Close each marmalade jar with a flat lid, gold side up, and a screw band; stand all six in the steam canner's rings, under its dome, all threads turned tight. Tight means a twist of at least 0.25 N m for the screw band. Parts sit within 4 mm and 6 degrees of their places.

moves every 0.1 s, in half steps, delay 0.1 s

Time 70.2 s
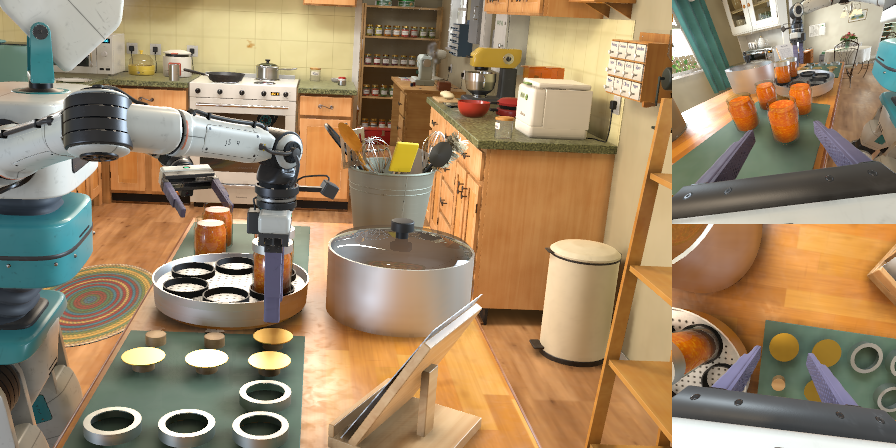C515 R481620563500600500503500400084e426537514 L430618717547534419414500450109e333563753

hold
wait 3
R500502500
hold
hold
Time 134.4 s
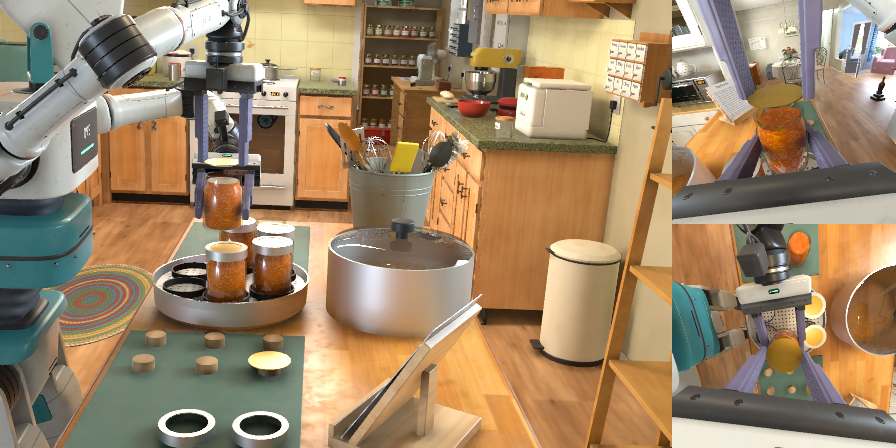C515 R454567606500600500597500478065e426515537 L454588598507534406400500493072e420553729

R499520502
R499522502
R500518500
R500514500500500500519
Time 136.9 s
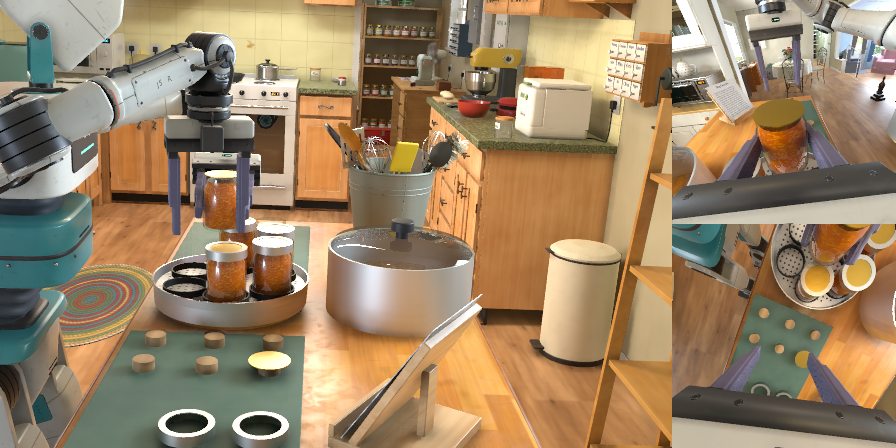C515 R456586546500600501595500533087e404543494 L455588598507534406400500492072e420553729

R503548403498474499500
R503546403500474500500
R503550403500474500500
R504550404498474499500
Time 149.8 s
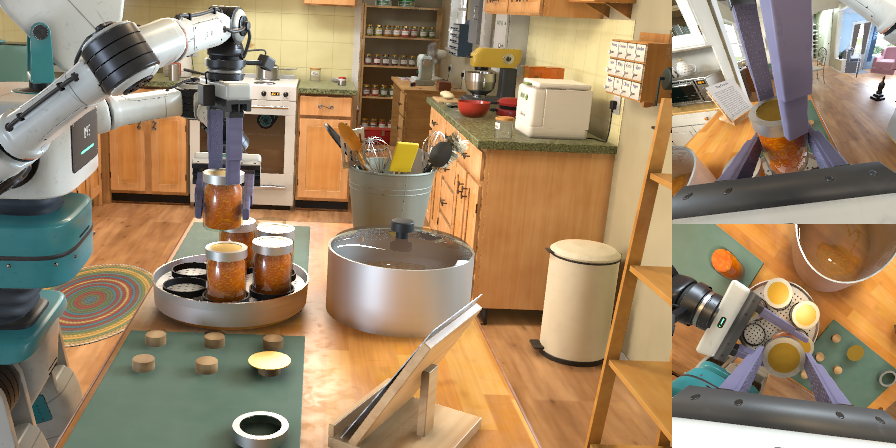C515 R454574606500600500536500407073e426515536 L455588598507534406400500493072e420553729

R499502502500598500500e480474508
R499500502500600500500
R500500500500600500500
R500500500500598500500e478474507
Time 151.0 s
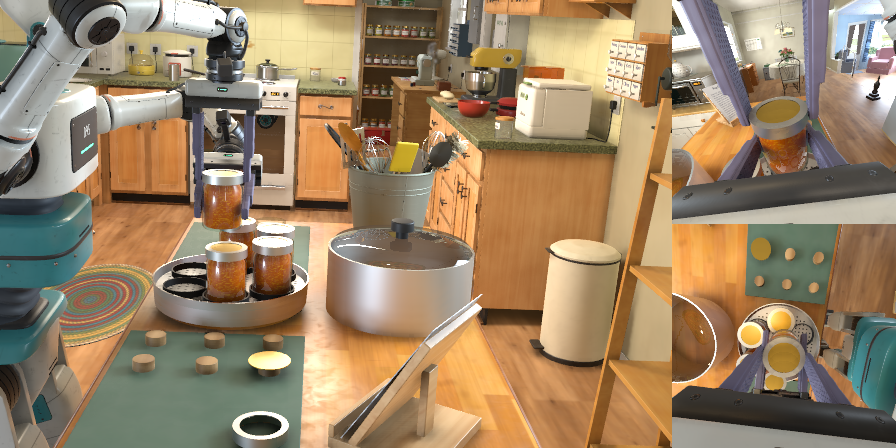C515 R454574606500600499400500508074e414501543 L454588597505534406400500495072e420554729

hold
L502498501500494500500
R500500500
hold
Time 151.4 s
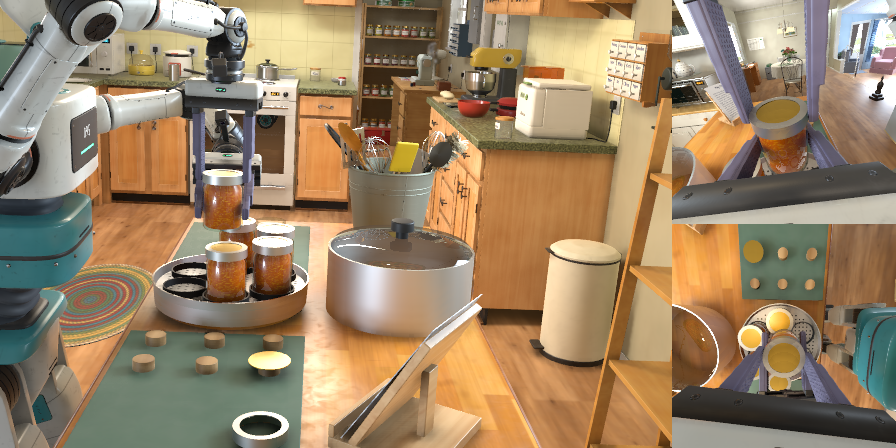C515 R454574606500600500401500511073e413501543 L454588597506534406400500493072e420553729

L502500501500500500537
hold
hold
hold
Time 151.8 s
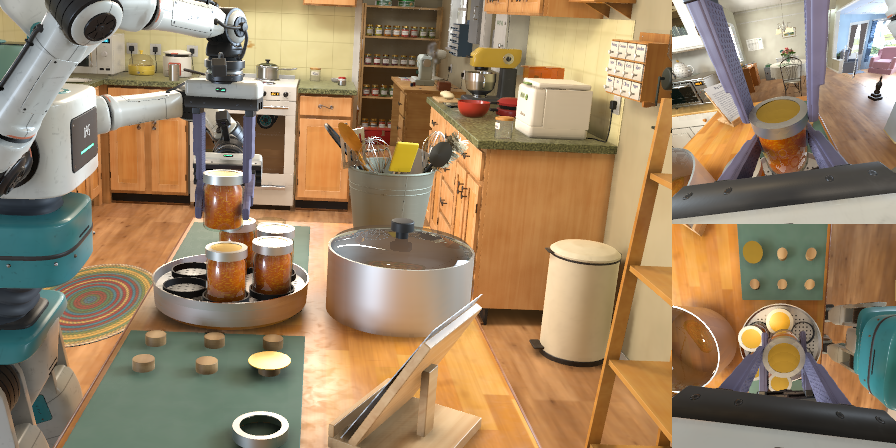C515 R454575606500600500401500513073e413501543 L455587597506534406400500494088e420554729

hold
L497502501
L499500504
L499494515
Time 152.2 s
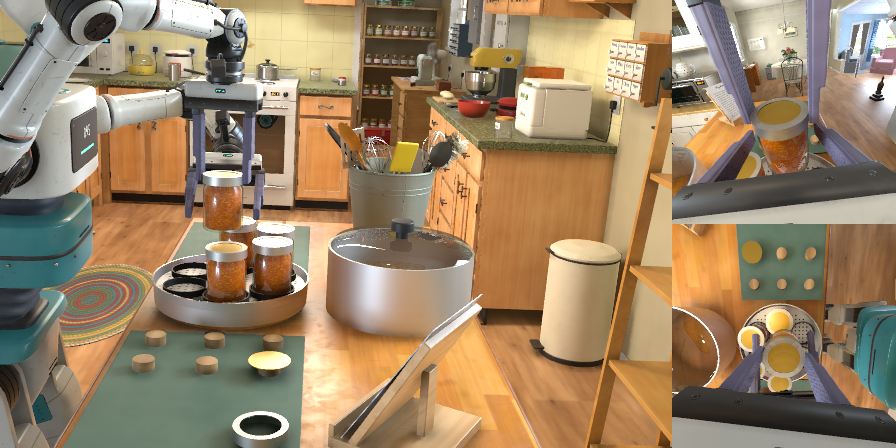C515 R454575606500600500401500513073e413501543 L455588598506534406400500493109e420554729

R498496499 L497488533
R490496499500496500500 L495480562
R479496499500488500500 L495474585500498500500
R460496499500478500500 L498478601500496500500
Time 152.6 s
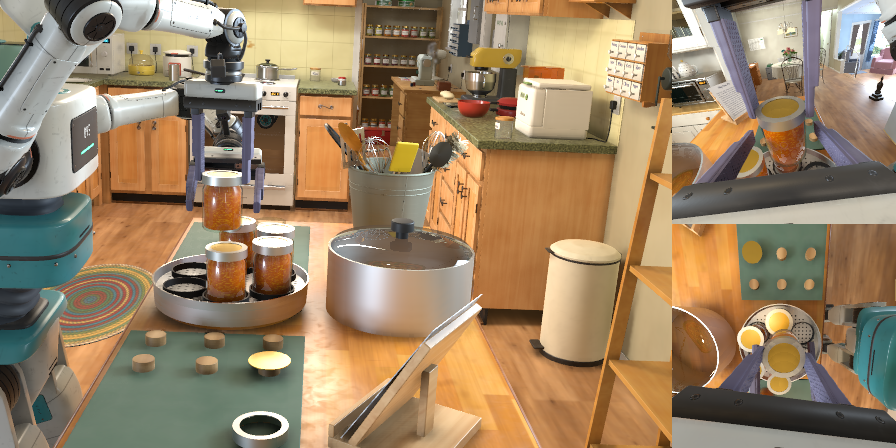C515 R453575606500600500400500510073e413501542 L454584608507534406400500493109e411554738

R446500498500472500500 L502488607500494500500
R446506496500466500500 L506500608500490500500e420512552
R453516496499464502500 L510510608500488500500
R463528497499464502500 L512516608500488500500
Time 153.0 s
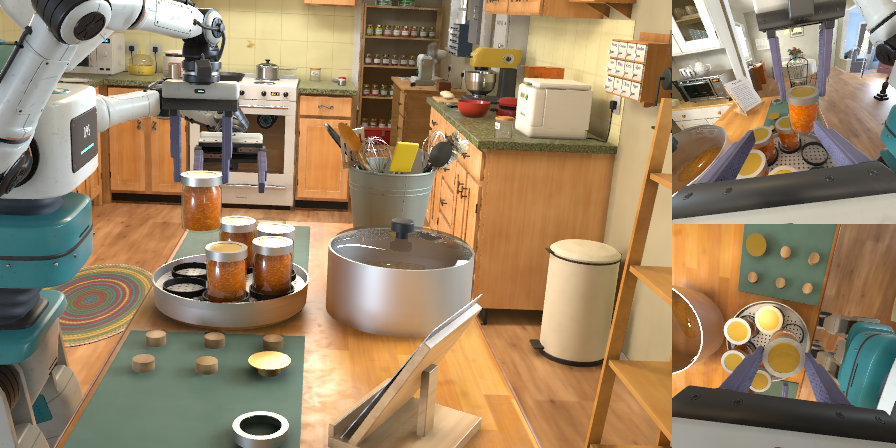C515 R442576605501600500401501487073e410501536 L455582632514534407401500486109e392557751

R475540499499464502500e508510488 L514520611500488500500
R487552500500464500500e517516493 L514518609500488500500
R494560498500464500500e525522496 L515516607501486503500
R498560499499466502500e528524499 L514516605501486503500
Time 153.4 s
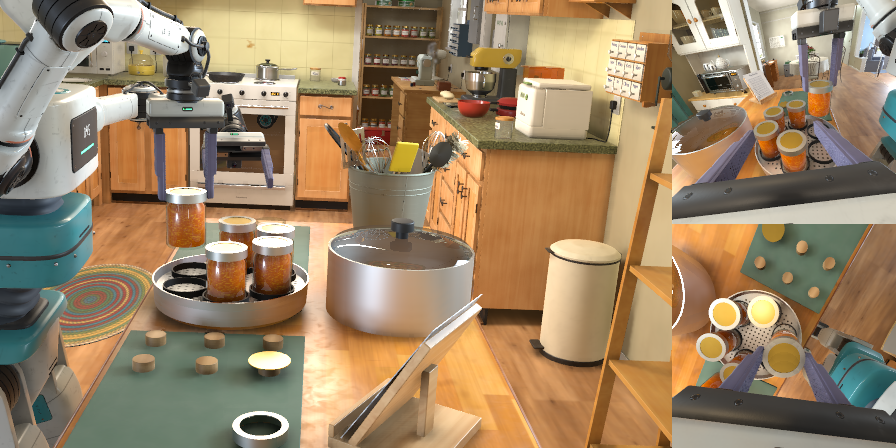C515 R437585605501600500407501463073e413503535 L457586653522534408403501477109e380560756

R500556500499468502500e527522501 L512516598500488500500
R500542500500476500500 L510512574500492500500
R500524500500486500500 L505508544500494500500
R498508499 L502504520
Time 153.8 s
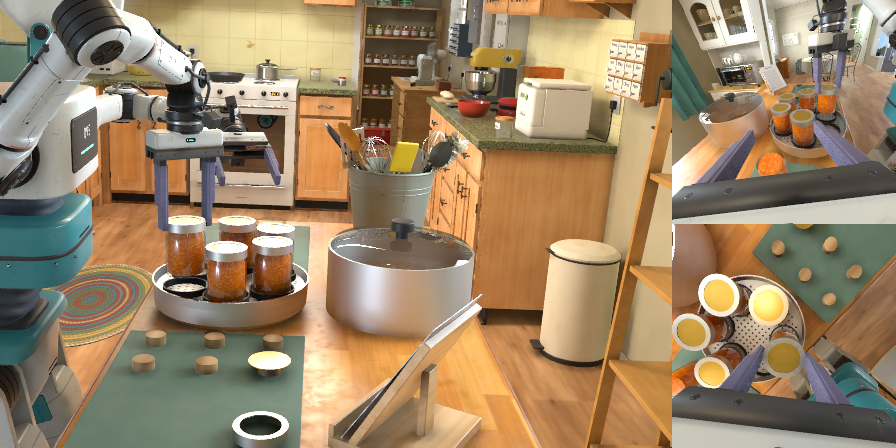C515 R437598605500600500419500441073e419509535 L460589675530534411405500468109e368562758

R498500499500498500500
L502500501
L500500500
hold
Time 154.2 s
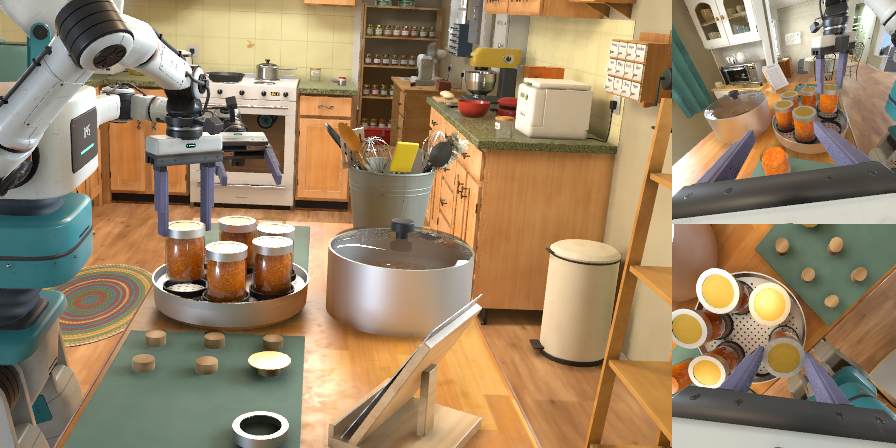C515 R437599604500600500420500440073e419509535 L460589676531534411406500467109e367562758

hold
R500496500
R500494500
hold
hold
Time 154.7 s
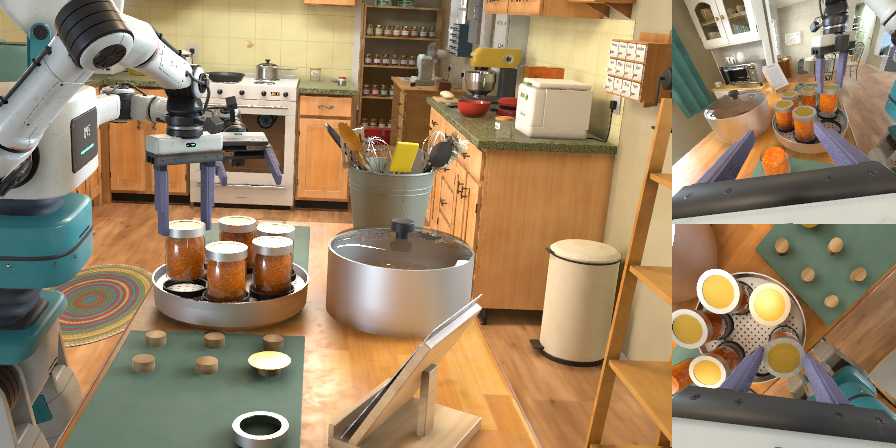C515 R437598604500600500420500440073e419509535 L460589676531534411405500467109e367562758

hold
R500506500
R500514500
R500518500
R499518502
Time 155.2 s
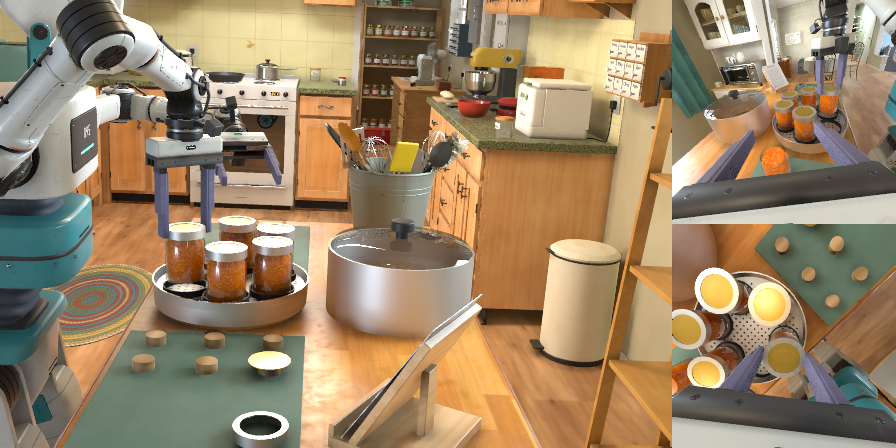C515 R437600604500600500420500440073e420509535 L460589676531534411405500467109e367562758

R497516501 L500500500
R498512499500500500511
R500506500
hold
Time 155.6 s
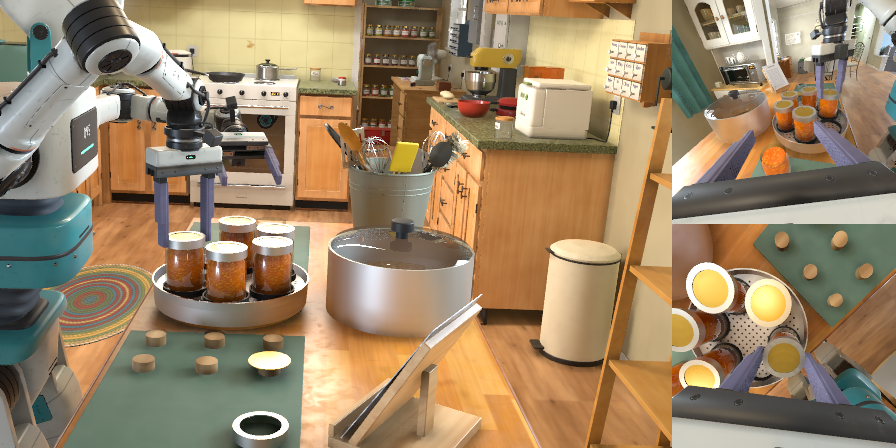C515 R437605604500600500420500440073e421510536 L460589676531534411405500467109e367562758

R500498500
R500498500 L500502500
R501486498 L502514505502498501500
R502470494500498500500 L505532515502496501500
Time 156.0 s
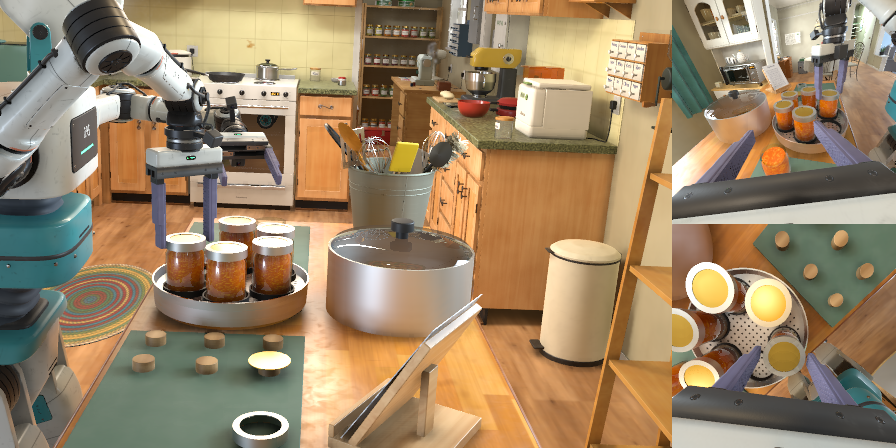C515 R437604605500600500420500440084e421510536 L460590676531534411406500467109e367562758

R516464474500490500500 L508560526500492500500
R533466450500480500500e484510454 L511584534500490500500
R548482430500472500500e487524442 L512592538500488500500
R555502418500468500500e491538437 L513590536500488500500
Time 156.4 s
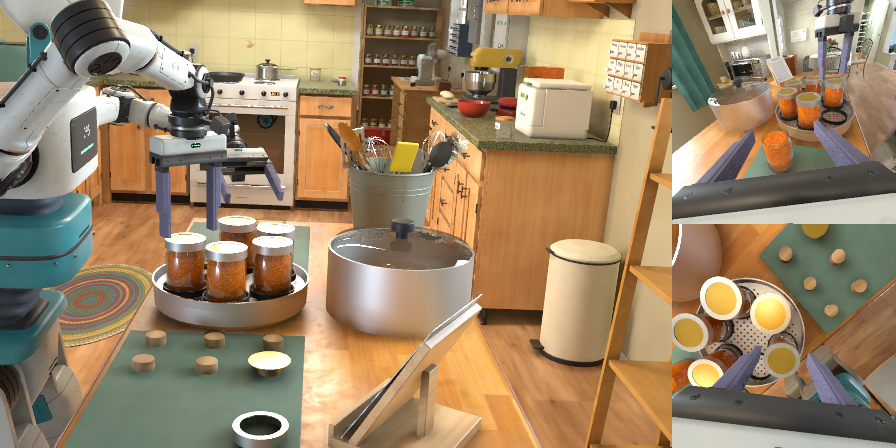C515 R442597597500600501427501431084e418513525 L462604682536534413408500461109e367564758

R559512411498466499500e492544440 L509570529500490500500
R559510411498464499500e492542446 L505542517
R559510413498464499500e489538454 L503520510502498501500
R559512411498464499500e489536460 L501506503
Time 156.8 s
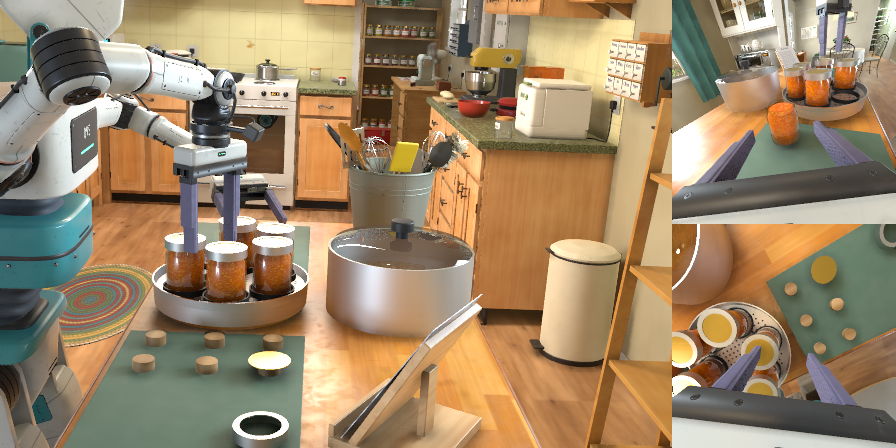C515 R455598578500600501448501415084e416523513 L464617688541534415410500456109e368565758

R559512411498464499500e491534467
R559514413498464499500
R555518418498464499500
R553526421498464499500
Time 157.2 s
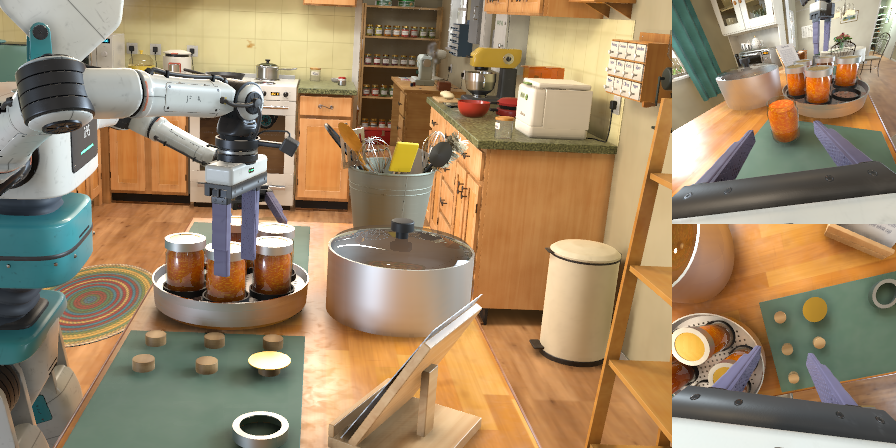C515 R468602558499600501473501404084e414531506 L464618688541534416410500456109e368565758

R549534428499464497500
R544544437499464497500
R535554451499464497500
R526560463498468499500
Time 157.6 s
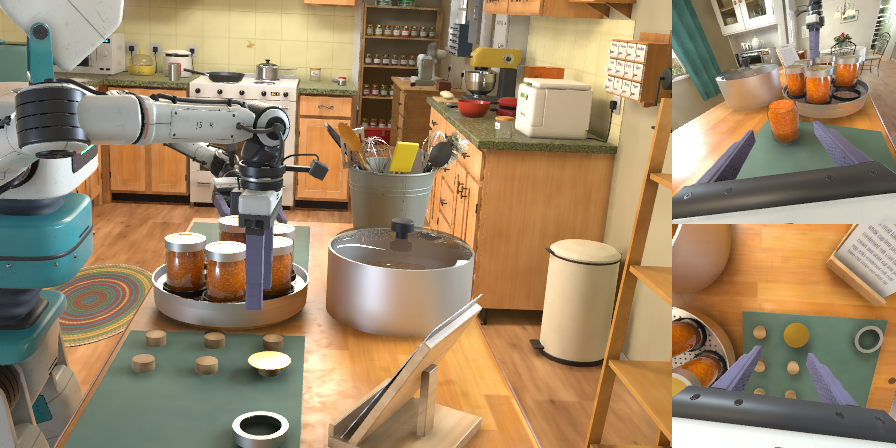C515 R479610543500600501501501400084e415538503 L464618688541534416410500456109e368565758

R517552476498476499500
R508538490499486497500
R503518497499494497500
hold
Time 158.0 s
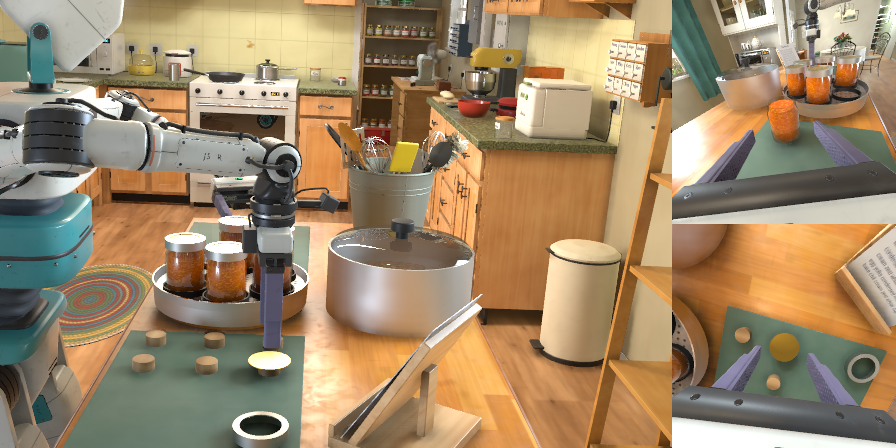C515 R482620539500600500517500401084e416542503 L464618688541534416410500456109e368565758

R500500500500500500500
hold
R500502500500500500497 L501500498500500500490
R500506500500500500497 L507504487
R499514502 L514512473
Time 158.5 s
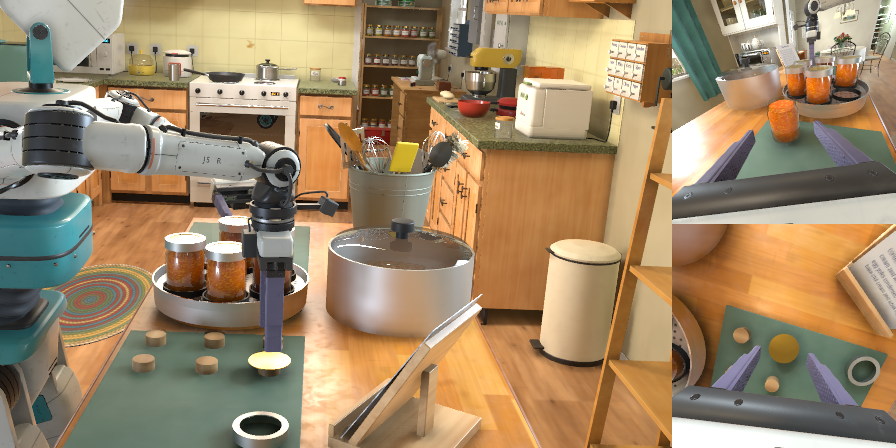C515 R482621539500600500517500401084e417542503 L464618687541534416410500456109e369566758

R500522500500500500497 L521518452
R500526500 L528524440
R500526500 L532526435e553512487
R500526500 L531526437e554510485
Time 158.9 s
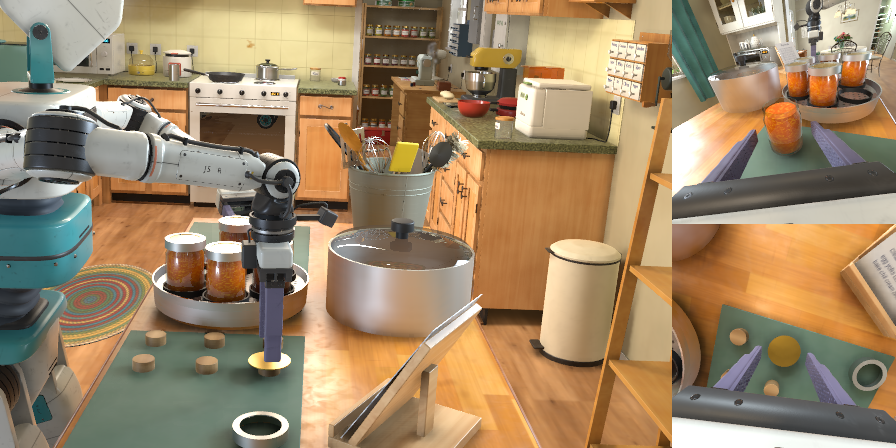C515 R482626539500600500517500401081e417543503 L469622676541534415410500456099e375568756

R500524500 L526520450
R500518500 L517514466
R500508500 L508506484
hold
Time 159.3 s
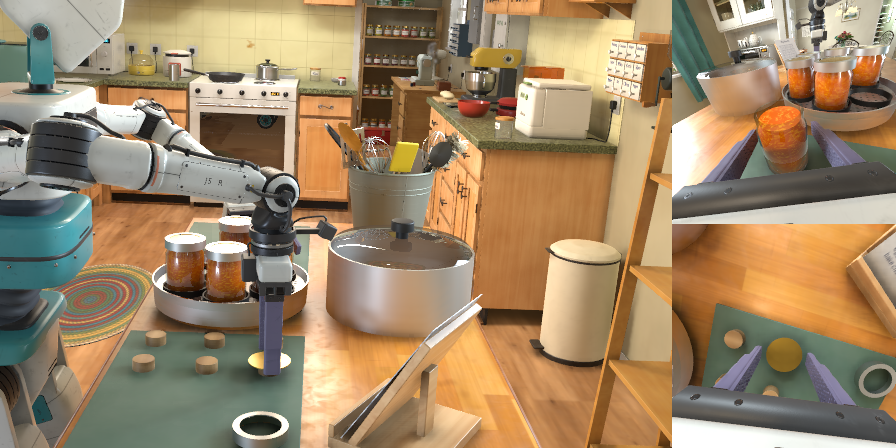C515 R482630539500600500517500401081e418546503 L474626666541534416410500456099e386571753

hold
R500500500500500500460 L499500502500500500460
R500500500500500500460 L500500500500500500460
R500500500500500500460 L500500500500500500460
hold
L500500500500500500460
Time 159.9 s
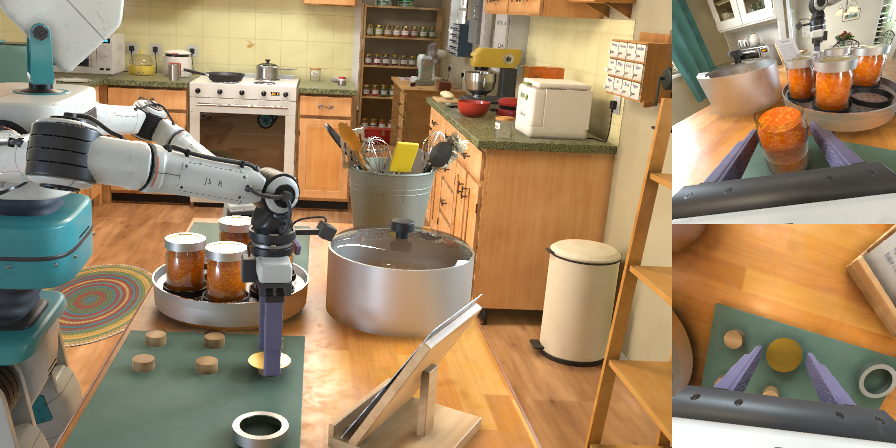C515 R482630539500600500517500401071e418546503 L474626666541534416410500456074e386571753

R500500500500500500460 L500500500500500500490
R500498500500500500490 L500498500500500500490
R500484500500496500490 L500486500500500500490
R499464502500490500490 L500466500500502500500
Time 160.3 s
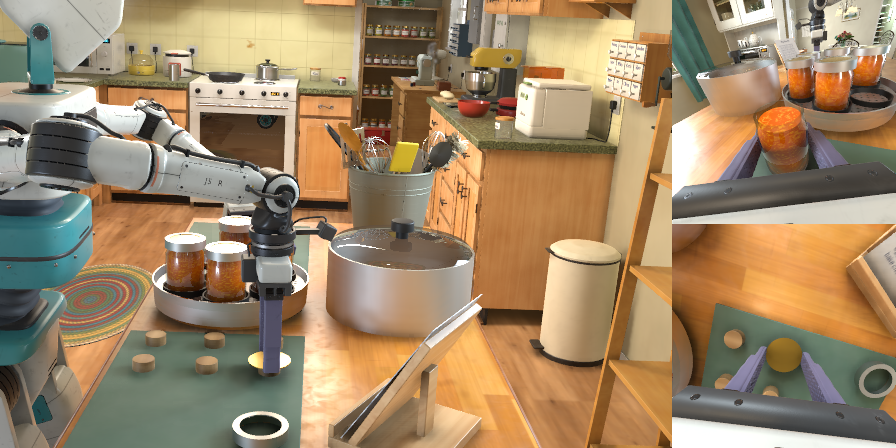C515 R482630539500600500518500402064e418546503 L474626666541535416410500456072e386571753

R494436511500484500500 L498434499500506500500
R489414524500476500500 L495410496500510500500
R482408545500472500500e499464510 L493398489498512499500
R475414559499472502500e504460518 L492398480498512499500
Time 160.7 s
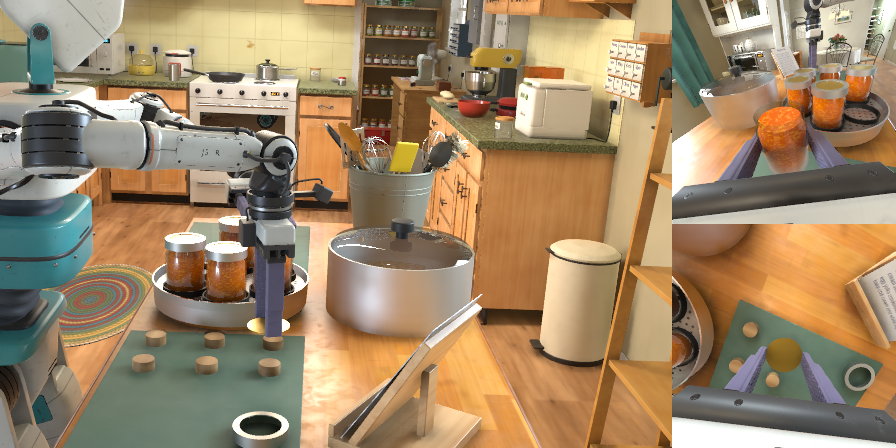C515 R479612544501600500535500406064e416540503 L473608665535534413407500462072e384564754

R472418566499472502500e506460524 L488406462500512500500
R471420570499472502500e508462526 L483418441500514500500
R471420570502472501500e509462529 L478440420498514499500
R473420569502472501500e510462531 L474464406498512499500
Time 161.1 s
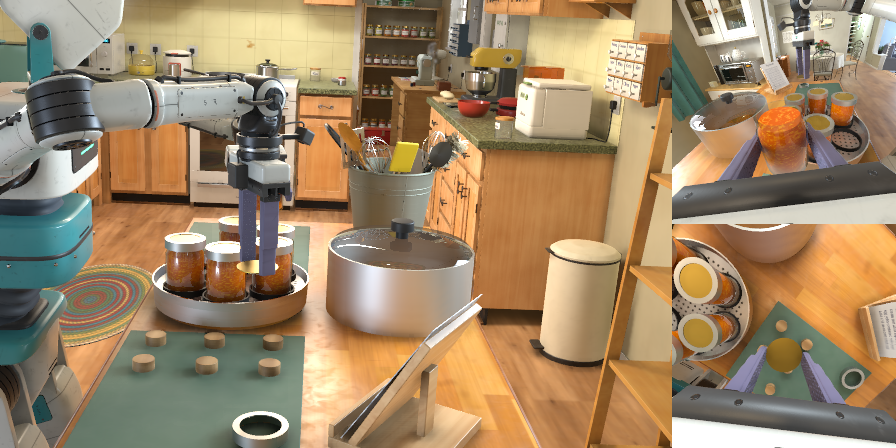C515 R474596558500600499552499414064e417533507 L471592656527535410404500471072e386559753

R473420569500472500500e511460536 L470480400498512499500
R471420570499472502500e511460542 L470488400500510500500
R469424574501472503500e511460546 L472492399500510500500
R468428578502472501500 L472494399498512499500
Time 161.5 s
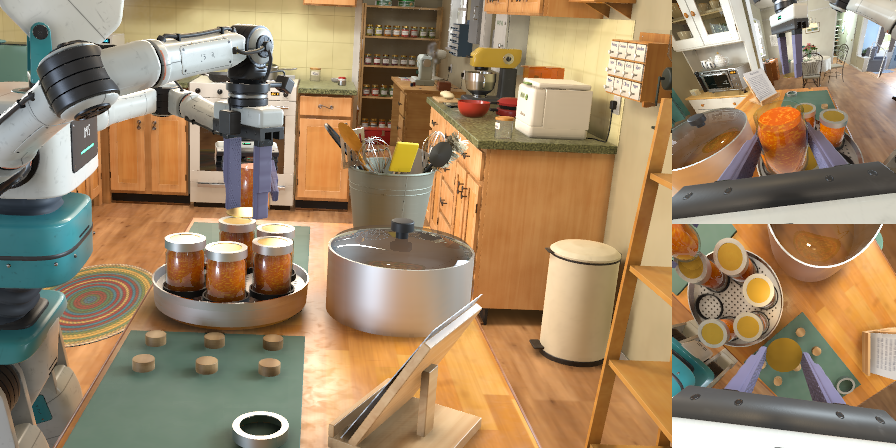C515 R467578573500600500569500428064e419524515 L464588633520535408402500479072e397555748

R466442583500472500500 L470498398498512499500
R463458591500470500500 L470500400500510500500
R462476595500470500500e513474560 L472498405501510498500
R462492588502474501500e512478557 L476498413501510498500e552482442
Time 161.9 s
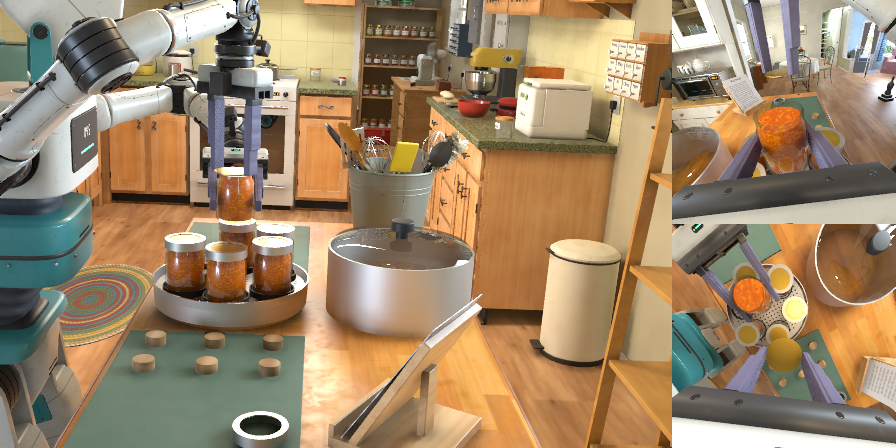C515 R458566595500600499585499448064e423515531 L457588608510535407401500489072e414551735

R471500568502482501500 L483498435500506500500e540488453
R483502543502488501500 L491500461498504499500e523494470
R491502520 L498500482498502499500e512500485
R498500506 L499498496
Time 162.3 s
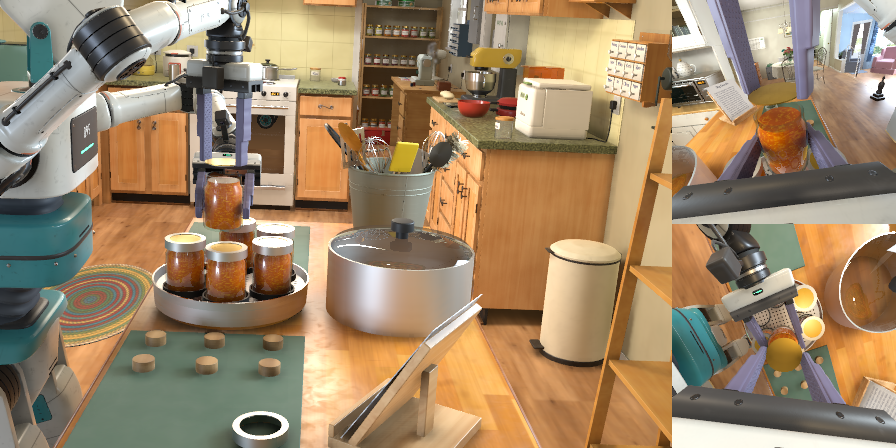C515 R454566605500600500590500457064e424513538 L454588598506534406400500493072e419549729

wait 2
R500500500
hold
R500502500
hold
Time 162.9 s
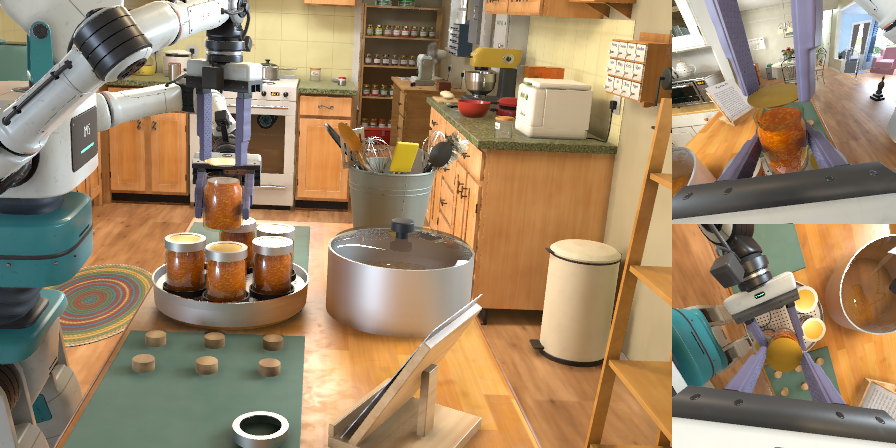C515 R454566606500600500590500456064e425513538 L454588598507534406400500493072e420549728

R498502499
hold
R500500500
hold
R499504502
